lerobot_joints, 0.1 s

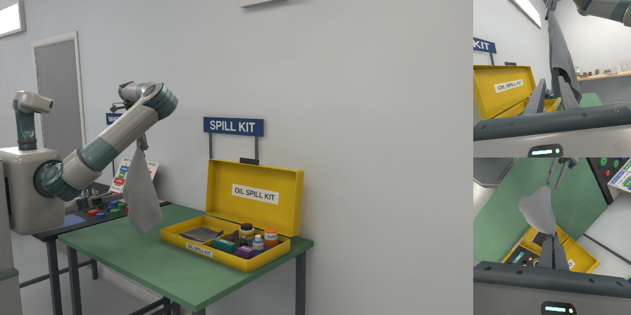R joints 139 37 -98 117 -64 80 -46, 497 -108 473, 34 15 -93, 76 55 36, 3. L joints 13 45 -34 126 141 -24 -90, 471 54 229, 26 -93 25, -96 -28 -1, 30. Torso joints 733. Base. Camera -503 -1559 697, 73 66 -16, 67 -74 -1
{"right_j1.pos": 138.8, "right_j2.pos": 36.7, "right_j3.pos": -98.3, "right_j4.pos": 116.6, "right_j5.pos": -63.5, "right_j6.pos": 79.8, "right_j7.pos": -45.8, "right_grip.pos": 2, "left_j1.pos": 12.7, "left_j2.pos": 45.2, "left_j3.pos": -34.0, "left_j4.pos": 126.1, "left_j5.pos": 141.1, "left_j6.pos": -24.1, "left_j7.pos": -90.0, "left_grip.pos": 24, "t1.pos": 732.7, "forward.pos": 0.0, "left.pos": 0.0, "turn_left.pos": 0.0}

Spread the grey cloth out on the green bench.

{"right_j1.pos": 139.5, "right_j2.pos": 36.3, "right_j3.pos": -98.3, "right_j4.pos": 115.4, "right_j5.pos": -62.7, "right_j6.pos": 80.7, "right_j7.pos": -45.3, "right_grip.pos": 2, "left_j1.pos": 9.0, "left_j2.pos": 41.8, "left_j3.pos": -31.5, "left_j4.pos": 126.9, "left_j5.pos": 141.2, "left_j6.pos": -23.0, "left_j7.pos": -92.9, "left_grip.pos": 23, "t1.pos": 732.8, "forward.pos": 0.0, "left.pos": 0.0, "turn_left.pos": 0.0}
